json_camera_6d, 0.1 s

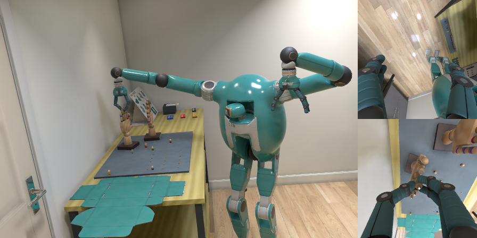R -356 -65 2090, 14 96 26, 99 -15 3, 2, tips 0 -11 144, 12 8 146, -12 9 146. L 492 -47 1448, 10 96 26, -82 -6 56, 126, tips 0 75 145, 12 -74 147, -12 -74 147. Base. Camera 1560, -11 -96 -26
{"right": {"position": [-0.356, -0.065, 2.090], "rotation": [-0.067, -0.251, 0.966, 0.988, -0.150, 0.029], "gripper": 0.002, "thumb": [0.000, -0.011, 0.144], "index": [0.012, 0.008, 0.146], "middle": [-0.012, 0.009, 0.146]}, "left": {"position": [0.492, -0.047, 1.448], "rotation": [-0.556, 0.274, -0.784, -0.824, -0.064, 0.562], "gripper": 0.126, "thumb": [0.000, 0.075, 0.145], "index": [0.012, -0.074, 0.147], "middle": [-0.012, -0.074, 0.147]}, "base": [0.000, 0.000, 0.000]}

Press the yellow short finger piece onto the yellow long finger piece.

{"right": {"position": [-0.357, -0.057, 2.092], "rotation": [-0.068, -0.253, 0.965, 0.988, -0.152, 0.030], "gripper": 0.000, "thumb": [0.000, 0.016, 0.129], "index": [0.012, -0.013, 0.136], "middle": [-0.012, -0.014, 0.133]}, "left": {"position": [0.491, -0.046, 1.448], "rotation": [-0.556, 0.275, -0.784, -0.824, -0.063, 0.563], "gripper": 0.126, "thumb": [0.000, 0.075, 0.145], "index": [0.012, -0.074, 0.147], "middle": [-0.012, -0.074, 0.147]}, "base": [0.000, 0.000, 0.000]}
